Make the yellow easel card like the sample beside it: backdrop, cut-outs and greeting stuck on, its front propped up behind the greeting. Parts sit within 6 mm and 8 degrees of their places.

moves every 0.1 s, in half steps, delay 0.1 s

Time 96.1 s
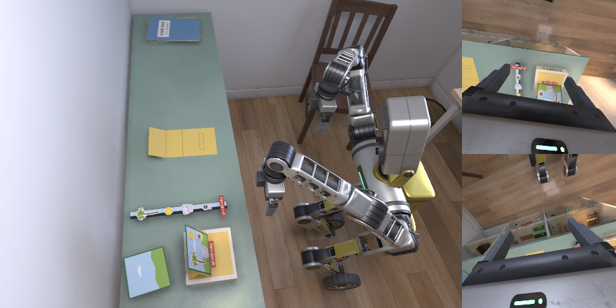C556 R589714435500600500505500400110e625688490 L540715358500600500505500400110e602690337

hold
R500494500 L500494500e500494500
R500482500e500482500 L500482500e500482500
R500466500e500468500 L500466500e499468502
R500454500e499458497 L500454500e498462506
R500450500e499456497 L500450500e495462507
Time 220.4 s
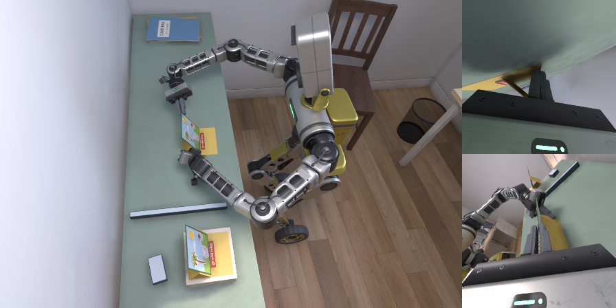C556 R463758473523522405414550491004e517731549 L467783442460557572413451491000e541740354

hold
hold
R500500500500500500515
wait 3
R498498510
R495494528
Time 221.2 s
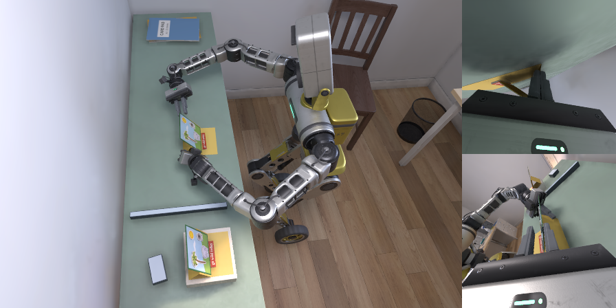C556 R463758473523522405414550491019e517731549 L467783442460557572413451491000e541740354

R498500536506496500496
R508520527517490501500
R519538517525486502500
R527546509530482502500
R530550506532480502500
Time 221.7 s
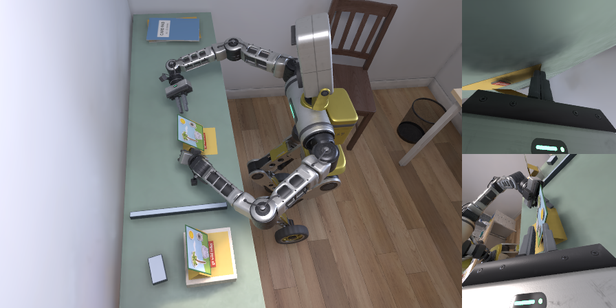C556 R464762480528533410414550491015e517730549 L467783442460557572413451491000e541740354

R530552506533480503500e492480483 Le500498500
R527546507530482502500
R522536505523486501500
R514524502514490502500
hold
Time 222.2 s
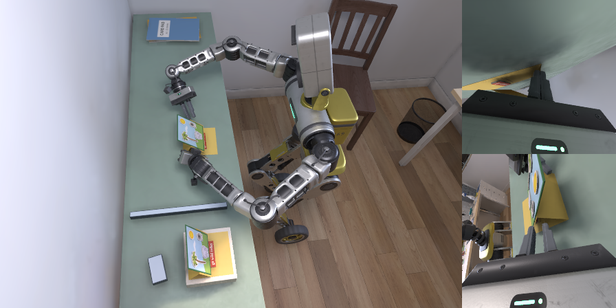C556 R472775482542556428415551491015e514726545 L467783442460557572413451491000e541740354

R499502502502500501500
R499500502
hold
hold
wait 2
R495494507
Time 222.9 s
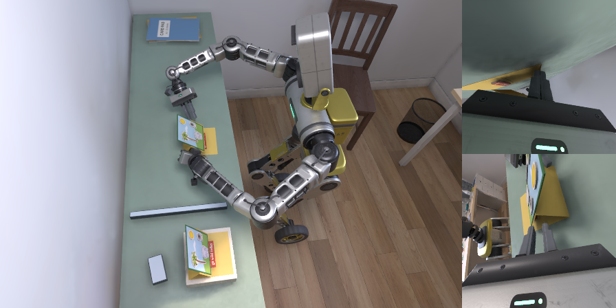C556 R473776482542558431414551491015e514726545 L467783442460557572413451491000e541740354

R491488516502502501500
R497488516509512504500 L498500499500500494500
R509494515517522507500 L498500499502500486500
R522492516520528509500 L496500500500500478500
R529490514520530509500 L496500500502500475500
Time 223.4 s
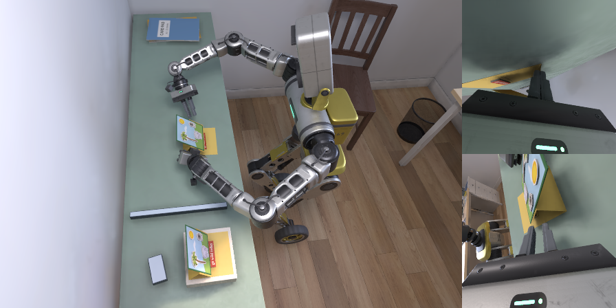C556 R473774485534564431413549502015e518722551 L467783442463558572411456490000e541740355

R534490508518528508500 L496500500503500473500
R534492501516528509500e545462543 L496500500503500473500
R535494495516530509500 L496500500502500475500
R535496489516532509500 L496500498501500477500
R533498484513532510500e531482524 L496500498501500483500
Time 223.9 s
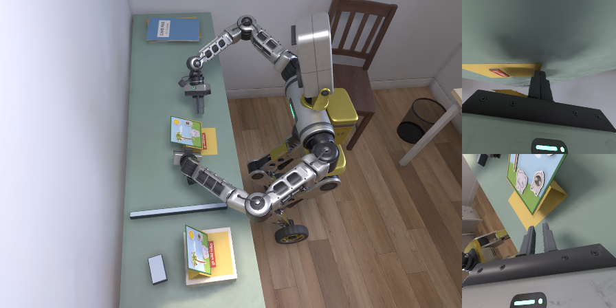C556 R481771486509577437414538534015e530711565 L465782442479564574403479490000e536740360

R530498480513530510540e522490516 L496500500500500489500
R529500478513532510540e513484505
R526502474511532509540e504478495 L500500500
R522502473511532511540e495474487
R521504472510534513540e487476479
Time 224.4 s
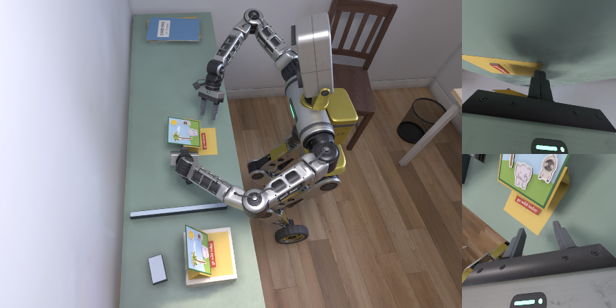C556 R490771481484584448426524562057e536705568 L465782442485565575401489490000e534740363

R520504469507534514523e478482471
R516504468505532513500e469488461
R511506468505534513500e460490451
R508508466505534515500e454490435
R505510463504532517500
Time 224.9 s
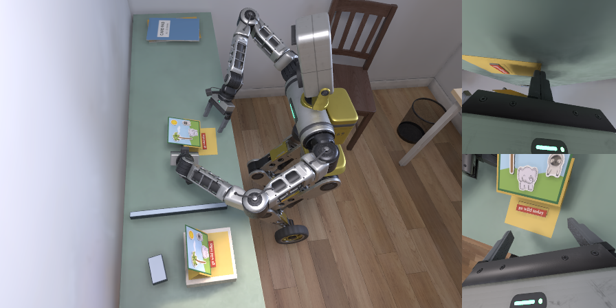C556 R495772472460584464446511584110e528701558 L465782441485565575401489490000e535740363

R500510463502532516500
R493514465502532516500
R487516469501532518500
R483514478500532520500
R484510487499528517500e478512428
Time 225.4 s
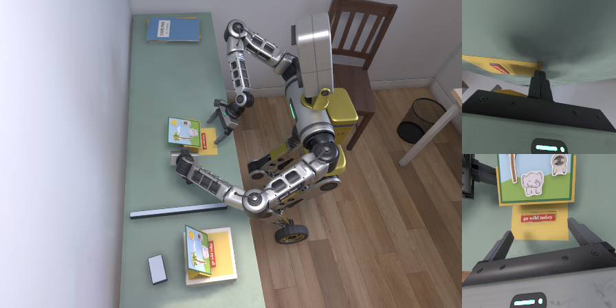C556 R494776462438577482473501596110e515701535 L465782441485565575401488490000e535740363

R490504493500518511500
hold
hold
hold
hold
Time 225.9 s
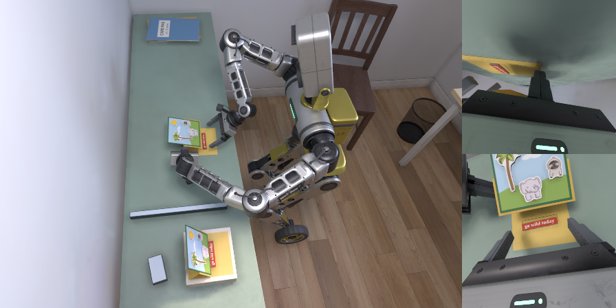C556 R492777460430571491487500599110e512703525 L465782442485565575401488490000e535740363

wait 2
R484516497
R468530493
R464532493
R472528495
R486520498
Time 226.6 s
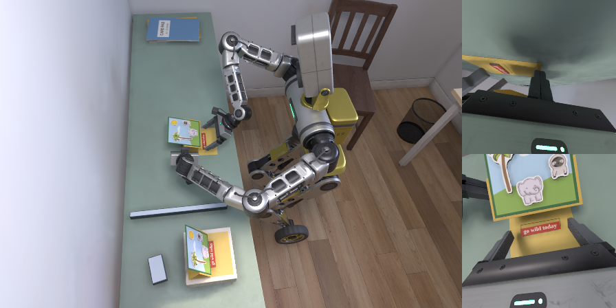C556 R486782459430571491487499599110e511707525 L465782441485565575401488490000e535740363

R496510500
R500504500
hold
R500502500
R500502500500500500475
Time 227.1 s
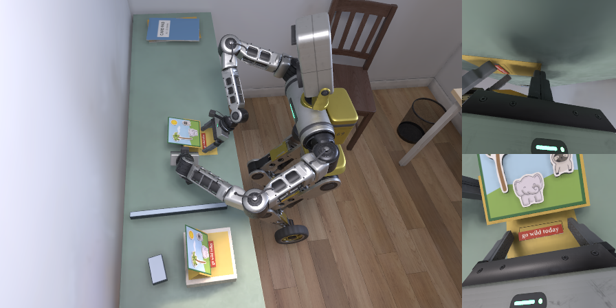C556 R485785459430571491487500599110e510709524 L465782441485565575401488490000e535740363

R500500500
hold
hold
R500500500500500500494
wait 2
R498498499
R496494500500502500500
R491496501500504500500
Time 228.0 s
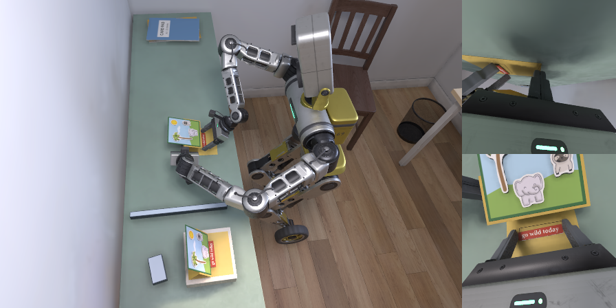C556 R484785459430571491487500599089e510709525 L465782441485565575401488490000e535740363

R487500501500504500500e500496494
R491502501
R496502500500502500500
R499504502
R500506500
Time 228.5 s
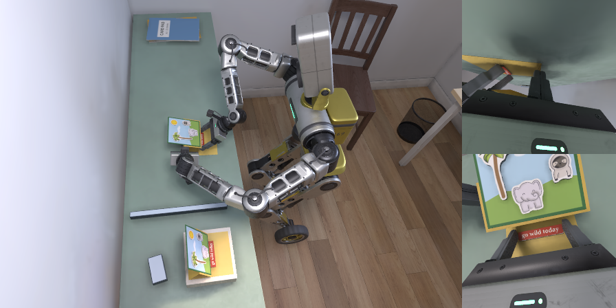C556 R482785459430571493490500599089e510708524 L465782441485565575401488490000e535740363

hold
hold
R500502500
R500500500500500500511
hold
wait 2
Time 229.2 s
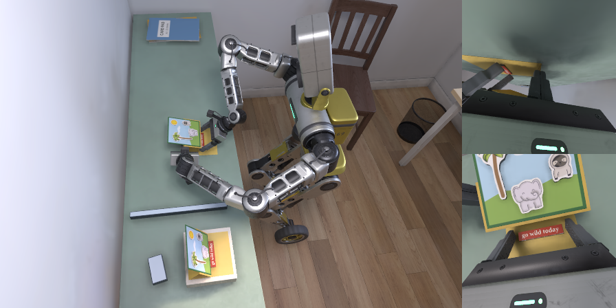C556 R482785459430571493490500599100e510709524 L465782441485565575401488490000e535740363

hold
R504490500
R508482501
R506486500
hold
hold
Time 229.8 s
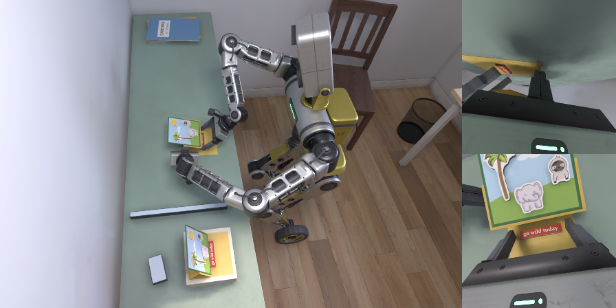C556 R483783459430571493490500599100e510707524 L465782441485565575401488490000e535740363

R500500500500500500460
R500500500500500500460
R500500500500500500464
hold
hold
R500504500
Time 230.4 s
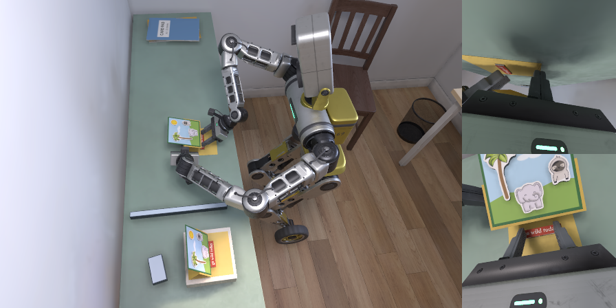C556 R483783459430571493490500599055e510707524 L465782441485565575401488490000e535740363

R500508500
R500512500
R499510502
R499506502
hold
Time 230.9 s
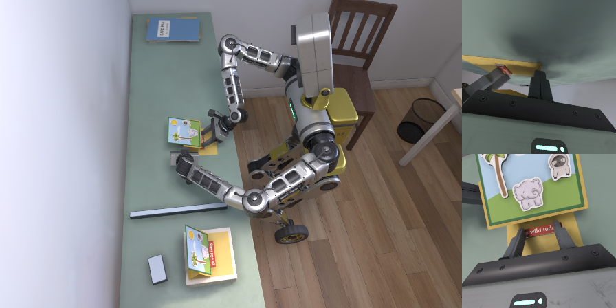C556 R483784459429570493490500599056e510709524 L465782441485565575401488490000e535740363

hold
R499504502
R499502502
R499498502
R502494501
R509486499
R519476501e506478500
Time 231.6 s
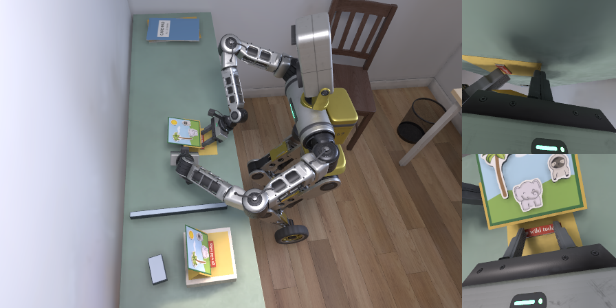C556 R484783459430571493490500599055e510708524 L465782441485565575401488490000e535740363

R531466504 L500500500499500508500
R532460502 L502500501497500516500
R506460500 L504502500498500521500
R477468497 L504502500498500521500e516494478
R462490497 L504502500499500519500
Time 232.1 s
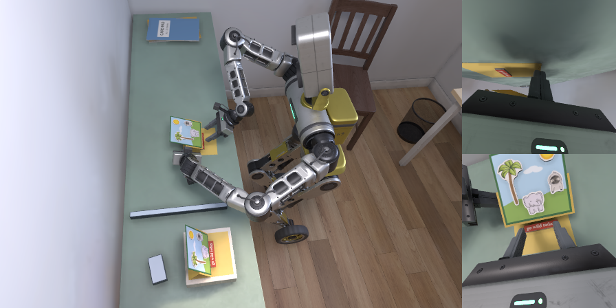C556 R488774460430571493490500599055e512702526 L465782442477563574403476490000e536740360

R460510496 L503502499497500518500
R470524498 L502502501497500512500
R482526497e495512491 L500502500500500506500
R486524498 L500502500498500504500
R487520499 L500500500498500504500
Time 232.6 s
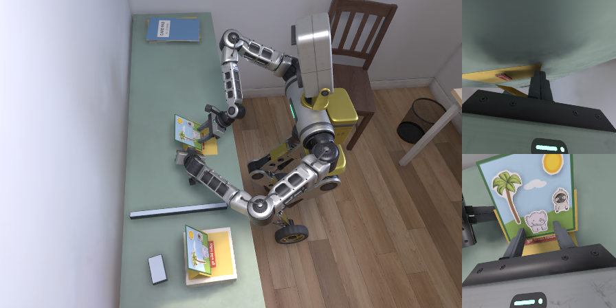C556 R480778459430571493490500599055e512704526 L466782442469561573407464490000e539740357

R489516500 L500502500498500504500
R492512499 L500502500498498504500
R496506498
L501500498499500502500
hold
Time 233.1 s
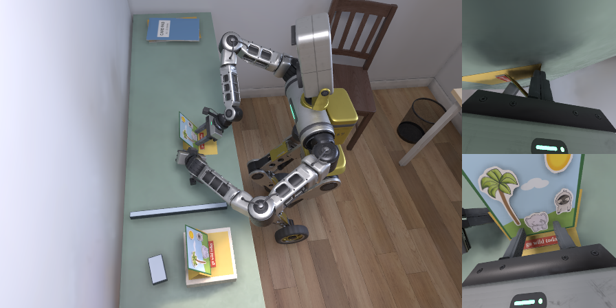C556 R478781459430571493490500599055e511707525 L466782442467560573408462490000e539740356

L500500500
hold
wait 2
R502502501 L500502500498500504500
R504504502 L502502501499500508500
R504504500 L502502501498500510500
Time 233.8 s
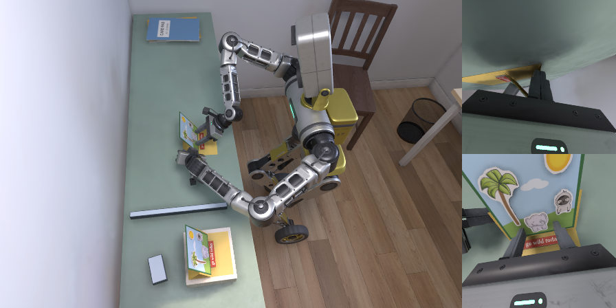C556 R478781459430571493490500599055e511707525 L466782442466560573409460490000e540740356

R504502500 L502502501499500508500
R504502500 L502502501500500506500
R504502500 L500502500500500506500
hold
R502500501
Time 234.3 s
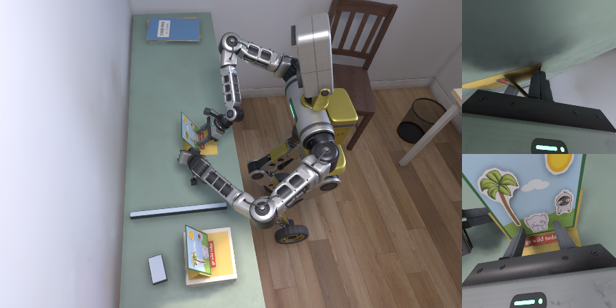C556 R479781459430571493490500599055e511707525 L467783442461557572412453491000e541740354

R502498501
R502498501
R502496501
R504496502
hold
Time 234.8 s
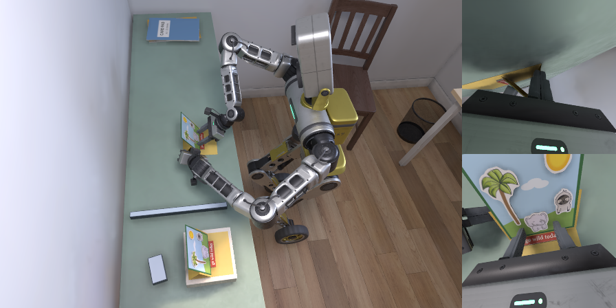C556 R480781459430571493490500599055e511707525 L467783442461557572413452491000e541740354

hold
hold
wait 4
L500500500500500500510
L500500500500500500509
L500500500
